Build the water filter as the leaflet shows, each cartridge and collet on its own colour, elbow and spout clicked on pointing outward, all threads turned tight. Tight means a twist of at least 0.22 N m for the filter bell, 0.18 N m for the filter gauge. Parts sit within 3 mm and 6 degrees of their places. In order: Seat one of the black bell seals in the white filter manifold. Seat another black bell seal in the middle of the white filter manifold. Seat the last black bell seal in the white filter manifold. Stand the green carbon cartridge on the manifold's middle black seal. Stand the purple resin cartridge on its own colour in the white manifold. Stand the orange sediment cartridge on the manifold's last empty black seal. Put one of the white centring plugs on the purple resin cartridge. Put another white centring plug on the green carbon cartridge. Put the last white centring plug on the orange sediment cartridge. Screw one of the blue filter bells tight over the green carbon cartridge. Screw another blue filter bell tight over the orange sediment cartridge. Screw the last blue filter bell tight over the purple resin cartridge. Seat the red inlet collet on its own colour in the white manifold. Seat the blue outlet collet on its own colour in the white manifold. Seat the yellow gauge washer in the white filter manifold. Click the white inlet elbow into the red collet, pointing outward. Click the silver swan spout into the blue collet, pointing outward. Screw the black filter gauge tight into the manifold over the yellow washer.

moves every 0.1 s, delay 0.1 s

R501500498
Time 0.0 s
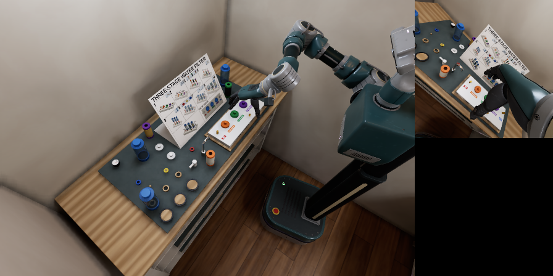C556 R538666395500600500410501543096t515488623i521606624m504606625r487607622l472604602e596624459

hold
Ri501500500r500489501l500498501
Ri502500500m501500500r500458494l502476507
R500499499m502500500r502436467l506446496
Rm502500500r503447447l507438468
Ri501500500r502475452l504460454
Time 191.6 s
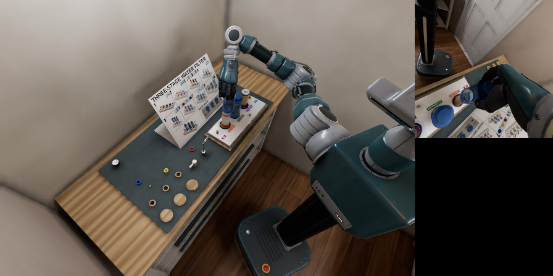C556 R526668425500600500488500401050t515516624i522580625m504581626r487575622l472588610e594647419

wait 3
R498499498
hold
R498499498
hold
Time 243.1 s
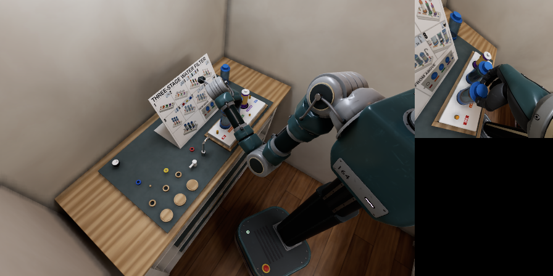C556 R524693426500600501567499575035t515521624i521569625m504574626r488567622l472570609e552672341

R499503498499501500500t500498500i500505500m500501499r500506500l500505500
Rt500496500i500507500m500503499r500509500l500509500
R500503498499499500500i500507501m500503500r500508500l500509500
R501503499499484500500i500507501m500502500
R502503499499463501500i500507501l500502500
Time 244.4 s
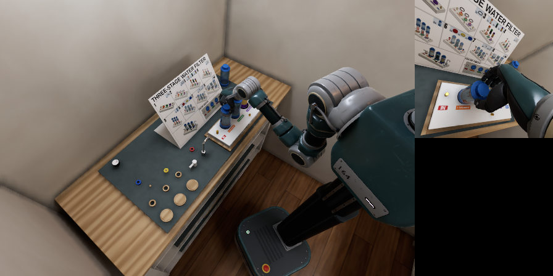C556 R523694426501600500441501581048t516516624i521581625m504578625r488577622l472579609e595672353

R501499500500443502500t499507499i500496500m500497500r500497500l500498500e535468553
R500500500500443502500t499507499i500495500l500498500
R500500500500443502500e507470552
R500500499501443501500t499506499m501496499r500499500l500498500
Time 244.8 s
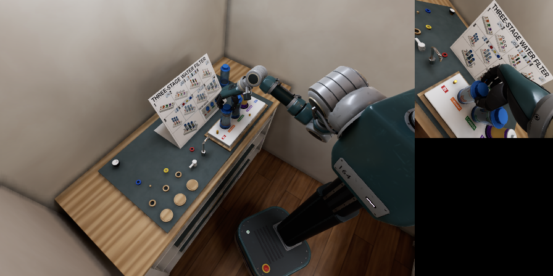C556 R524694426501600500401501516042t517520624i521578626m503577626r488573622l472575609e610660374

R500500499500443501500t499503499m501497499
R500501499500443501500e474476546
R500501499500443501500t500509499i499495499m500495499
R500501498501443501500t500510499
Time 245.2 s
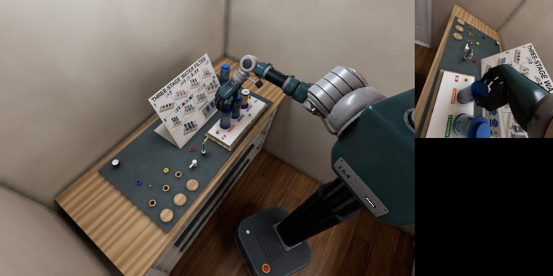C556 R524694426500600500424500435041t516521624i522577626m504577626r488572622l472573609e602647397

R500500498500458500500t500511498i499494499
Rt500512497m501494498
R501501498500495500500t500513497i500494499
R501501498t500514497i500493499
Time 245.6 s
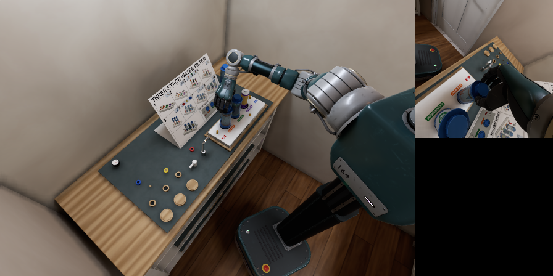C556 R524693426500600500462500408040t516522624i521576625m503577626r488572622l472573609e596642404

Rt500516497m501493499
hold
Rt501518496i500492499m500492498
R500501499500504500500
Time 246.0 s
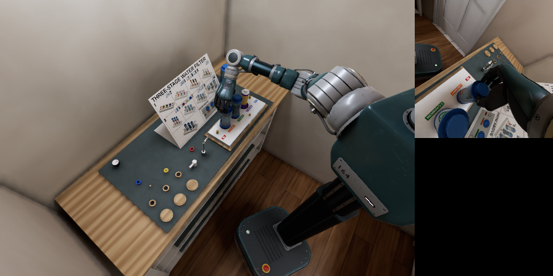C556 R524693426500600500462500407040t515522624i521576625m504578626r488572622l472573609e596642404

R500501498500516499500t501520495i499490499
R500501498500529499500t502521494i499490498
R500501498500535500500
R500501498500537500500t503523494i499489498m501491498
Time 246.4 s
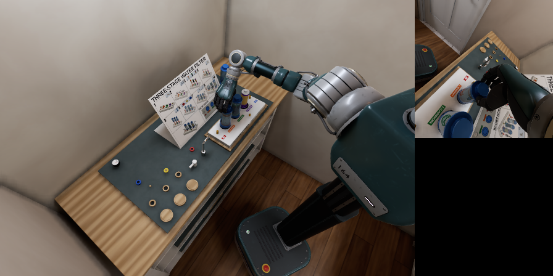C556 R524693426501600500445500416039t514522624i521576625m503577626r488572622l472573609e599645401

R500501499500537500500t503524493i499488498
R499501499500537500500t503525492m501490497
R499501499500537500500t503526492i499487497
R499501499500537500500t503527491i499486497m501489497
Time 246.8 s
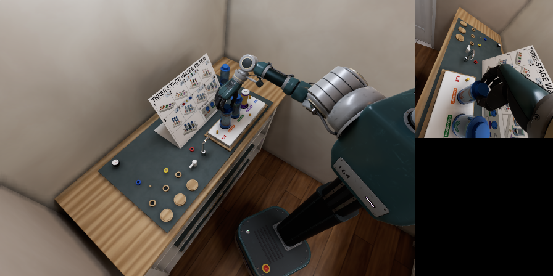C556 R524693426500600500412500452039t514522624i521576625m503578626r488572622l472573609e608651391

R499501499500537500500t503528491i499485497e507517469
R499501499500537500500t504529490
R499501499500537499500t504530490i499484497m501488497
R499501499500537499500t504531489e494520468
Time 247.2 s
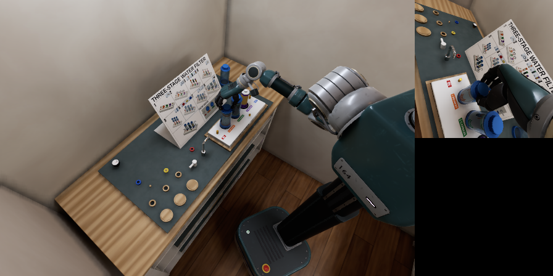C556 R524693426500600499400500500039t514523624i522576625m504578626r488572622l472573609e612657379

R499501499500537499500t504532488i499483496
R499501499500537499500t504533488m501487497
R499501499500537499500t504534487i499482496
R500501499500537499500t504536486m500487496e470521466
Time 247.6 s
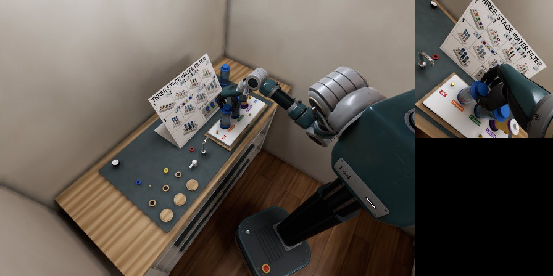C556 R524693426499600499415500553039t514522624i522576625m504578626r488572622l472573609e606666363

R500501499500537499500i498481495
R500501499500537499500t505537485m500486496
R500501500500537498500t505538484i498480495
R500501500500537498500
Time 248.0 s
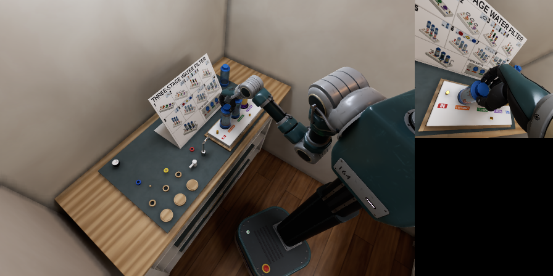C556 R524693426499600500446499584039t513523624i522575625m503577626r488572622l472573609e596672353

R500501500499537499500
R501501500499537499500
R501501500499537499500
R501501500499537499500
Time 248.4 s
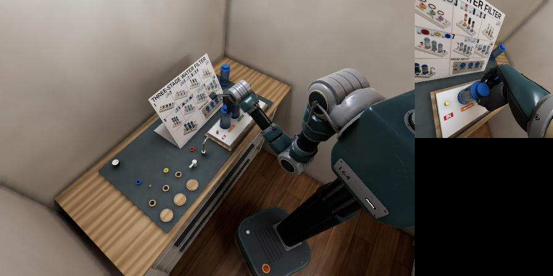C556 R523693426499600501493499600039t513523624i522575625m503577626r488572622l472573609e580675344

R501501500498537499500
R501501500498537499500e457494501
R502502499498537499500
R502503499499533500500t506537484i499477494m501481495r500496500l500497500
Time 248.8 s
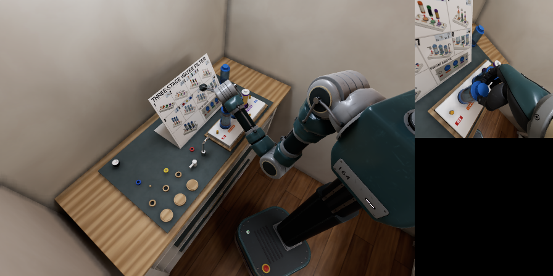C556 R523693426500600501542499591034t513526623i521575625m503578626r488572622l472573609e562674341

R502503499499521500500i499476494r500494500l500495500
Rt506538484
hold
hold
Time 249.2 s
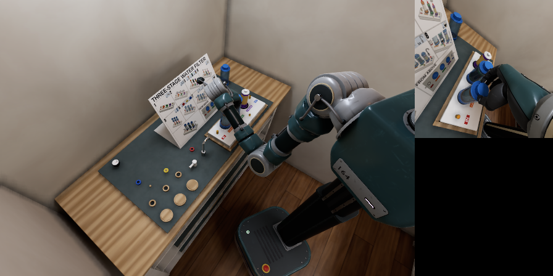C556 R523693426501600502567498574034t513527623i521574625m503577626r488567622l472569609e553672341

R501500500500500500500
hold
R502500500t506538483i499482495m501479494
hold
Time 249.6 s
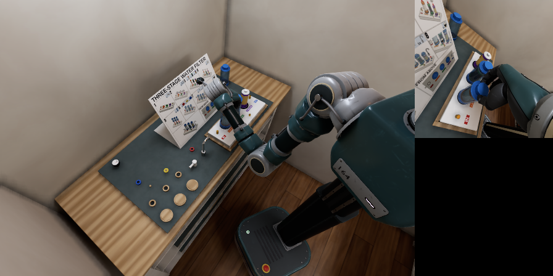C556 R523693426501600502567498574032t513527623i521570625m503578627r488566622l472569609e553672341

R501499499500500500500
hold
hold
R502500500
Rt505533487i500484496m502482495
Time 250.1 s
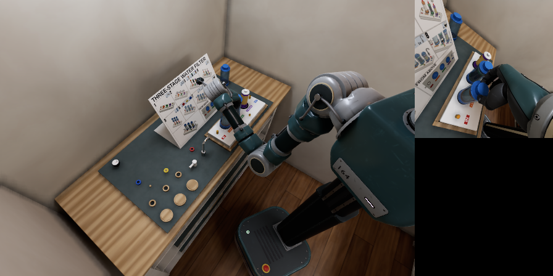C556 R523693426501600502567497574032t513528623i521571625m503578627r488566622l472569609e553672341

R502501500499500501500t502514496i500493498m501492498
R503502500498500501500t500499500i500501500m500501500
R503503500498500501500r500501500l500501500
R502503500498499501500t500499500i499502500m499503500r500503500l500503500
R502503499499483501500t500499500i499503500m500504500r500504500l500504500
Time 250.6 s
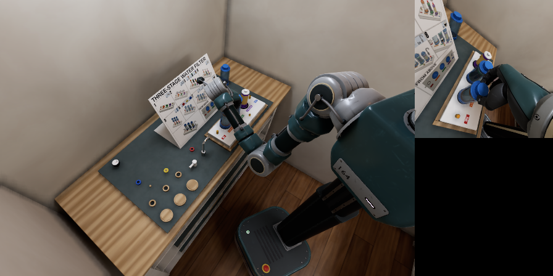C556 R523693426500600501567499574034t513525624i521571625m503578627r488566622l472569609e553672342

R502503499500462500500t500496500i500506501m500505500r500506500l500506500
R503503499500447500500t501490500i501510501m501503499r500510500l500509500e560510501
R502503500500443500500t501489500i501512501m501499499r500508500
R501503500500443500500t501493501i501513501m501496499
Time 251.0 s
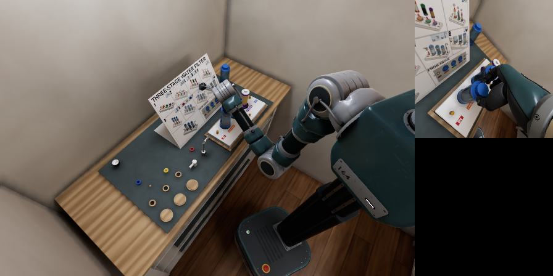C556 R523693426500600501531499595041t514521624i520572624m503583627r488573622l472575609e566675341

R500501500500443501500t501499500m501495499e567495526
R501498499500443501500i500499500
R502498499500443501500i500499500
R501498499500443501500i500495500
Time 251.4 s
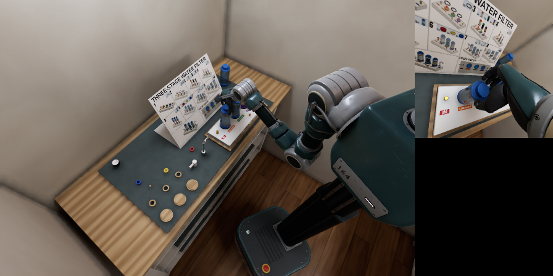C556 R523694426501600500447500585051t516515624i521583625m504578625r488578622l472580609e597671355

R501499499500442501500t499500500i500495500
R500499499500442502500e534466554
R500499499500443502500t500508500m500498500r500496500l500497500
R499499498500443501500e503470552
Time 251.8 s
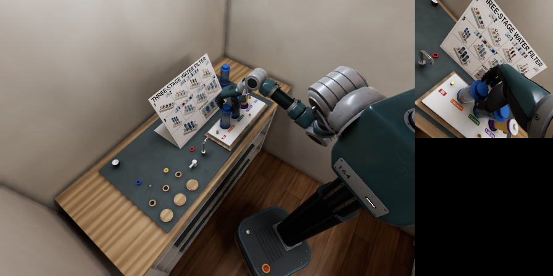C556 R524694426501600500405501532048t515515624i521580625m504578625r488578622l472580609e610662371

R499499498500443500500i500498500m500497500l500496500
R499499498499443501500t500505500i500497500r500498500
R500500498499443501500t500506499m500497499
R500500498500443501500t500506499i500497499m500496499
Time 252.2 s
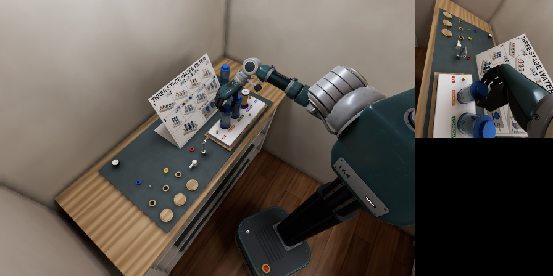C556 R524694426500600500410501457041t515522624i521578625m504577626r488574622l472576609e609650390

R500500498501445500500t501507498i500497499
R499500498500461500500t501508498
Rt501506499i500499500
Rt500502500i500501500m500497499
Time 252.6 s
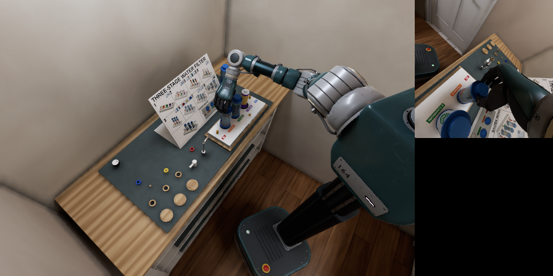C556 R524694426500600500459500409039t515522624i521575625m504577625r488574622l472576609e597641404

hold
hold
R500501499500500500500
hold
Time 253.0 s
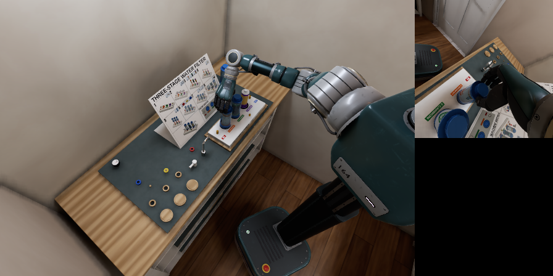C556 R524693426500600500462500407040t515521624i521576625m503576625r488574622l472576609e596641405

hold
R500501499500514500500
R500501498500528500500
R501501498500536500500
R501500498500537500500
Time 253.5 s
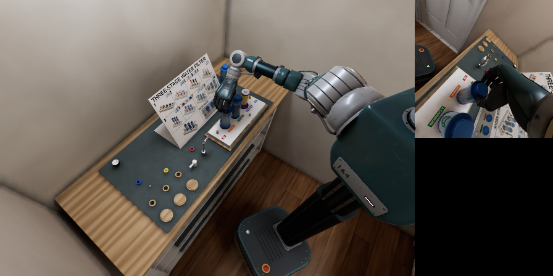C556 R523694426500600500442500418039t513521624i521576625m504576625r488573622l472576609e600643402

R501500499500537499500t502504499e518518473
R500500499500537500500
R499501499500537500500t501502500
R500501499500537500500t501502500
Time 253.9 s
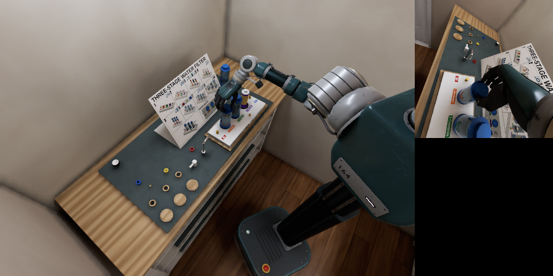C556 R524693426500600500410500456039t514522623i521576625m504576625r488573622l472576609e608650392

R500501499500537500500
R500501499500536500500
R499501499500536500500
R499501499500537500500e494520468
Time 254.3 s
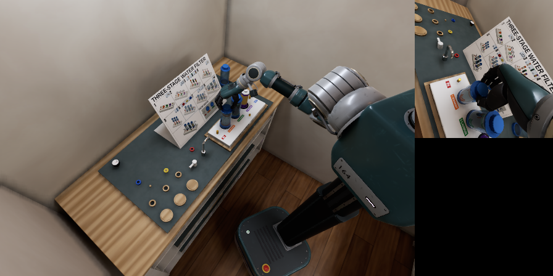C556 R524693426500600500400500504039t514522624i521576625m504577625r488573622l472576609e613655380

R500501498500537499500
R500501498500537499500
R499501498500536499500e477523466
R500501499500536500500
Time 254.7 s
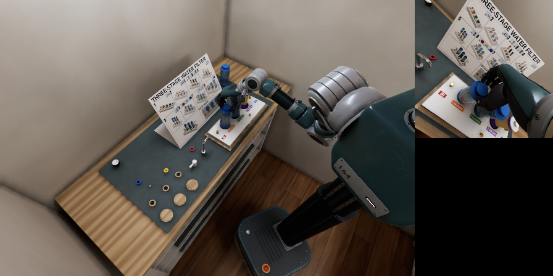C556 R524693426500600500415500552039t514522624i521576625m504576625r488573622l472576609e610663368

R500501499500537500500
R500501499500537499500
R499502498500537499500
R499502498500536499500
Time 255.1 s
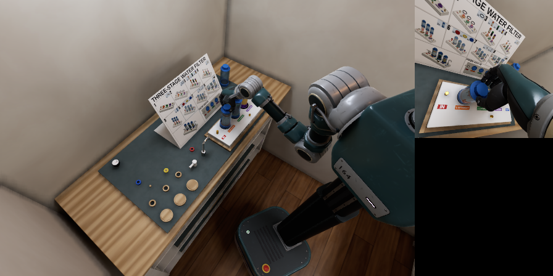C556 R524693426500600500450500587039t514522624i521576625m504576625r488573622l472576609e598671355

R499502498500536499500
R499502498500536499500
R499502498499537499500
R499502499499537499500
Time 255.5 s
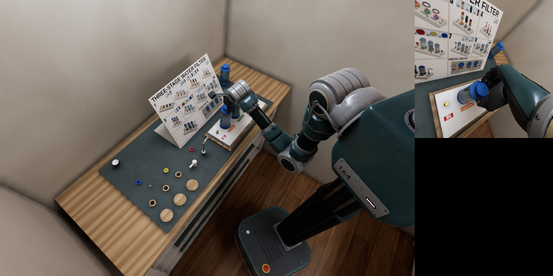C556 R524693426500600501497499600039t514522624i521576625m504576625r488573622l472576609e582675346

R500502499499537499500
R500502498500536499500e459496498
R500502498500536500500
R500502498499534500500
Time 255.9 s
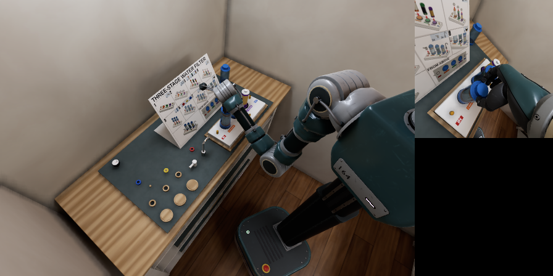C556 R524693426500600501545499589039t514522624i521576625m504576625r488573622l472576609e564674342

R500502499499523500500
hold
hold
hold
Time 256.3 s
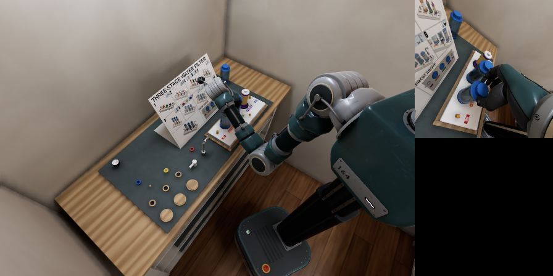C556 R523693426500600501567500574039t514522624i521576625m504577625r488573622l472576609e554672343

R501499499500500500500
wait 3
R501501499
R501502499t501499500m500499500r500501500l501501500
R501502499499500500500t500495501i500501501m500500501r500503500l501503500
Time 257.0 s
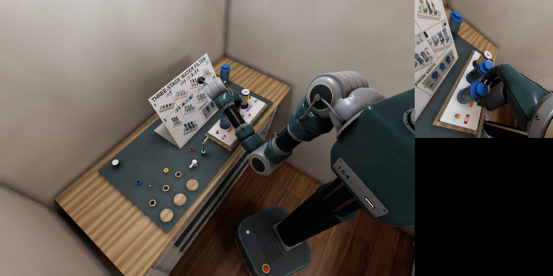C556 R523693426500600501567499574038t515523624i521576625m504576625r488573622l472576609e554672342

R500502499499496500500t500494501m500501501r500504500l500504500
R500502499499479500500t500493501
R501501499500459500500t500495500m501500500l500502500
R502501499500446501500t500496500e562509503
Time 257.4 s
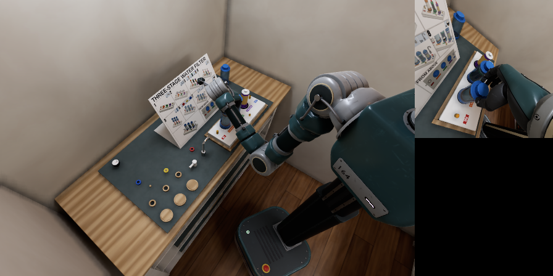C556 R523694426500600500553500585045t515518625i521578626m503578626r488577622l472579609e562674342

R502500500500443501500
R501500500500442501500t501500500
R500500500501443501500t500501500e568492527
R500500499501443501500
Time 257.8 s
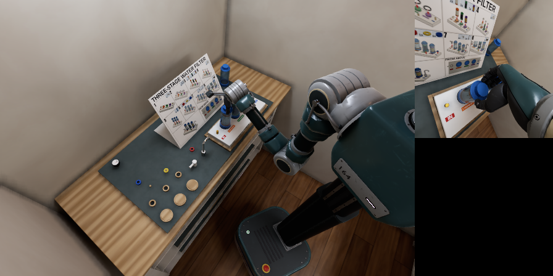C556 R524694426501600500489500599047t515515624i521578626m504577625r488577622l473580609e581675346

R500499499500443501500t500501500i501499499
R501499499499443501500i501498499
R501499499500443501500e543467553
R500499499500443502500t500501500i500499500m499500500
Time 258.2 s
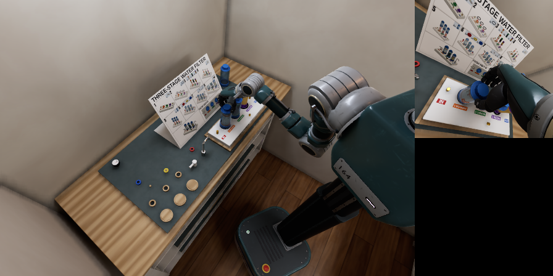C556 R524694426501600500423501563047t515516624i521578625m504577625r488577622l473580609e605667362

R500499499500443502500e514466553
R500499499500443501500
R499499499500443501500e486473549
R499499498500443500500
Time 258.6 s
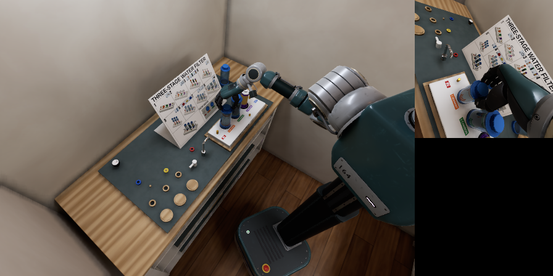C556 R524694426500600501400500491046t515516624i521577625m503578625r488577622l473580609e613654382

R499499498500443500500t500503500i500498501m501497500r500497500l500498500
R499499499500443500500t500508500i500493501m501491500r500491500l500492500
R499500499500447501500t500512500i500488500m500494500r500487500l500489500
R500500499500466500500t499512500i500486500m500500499r500487500l500489500
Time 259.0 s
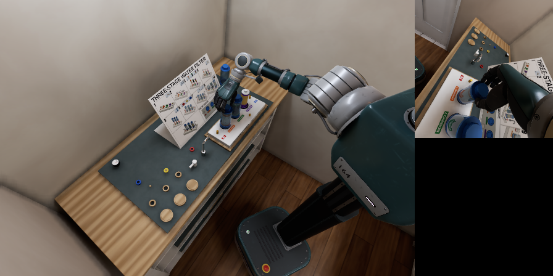C556 R523694426500600500444500417039t516520625i521574626m504575626r488572622l473575609e599642403

R501500499500486500500t499501499i500495499m500497498r500496500l500495500
R501501499t500514496i499491497m500494498
Rt500508498i499494498m500496500
Rt501508498
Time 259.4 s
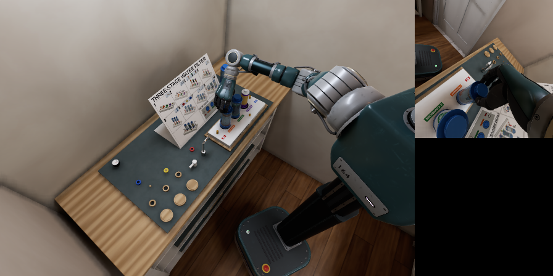C556 R523693426500600499462499407036t515521625i521572626m504572625r488565622l472568609e596640405

Rt501508498
Rt501507499
R500501499501508500500t501506499
R500501499501521500500
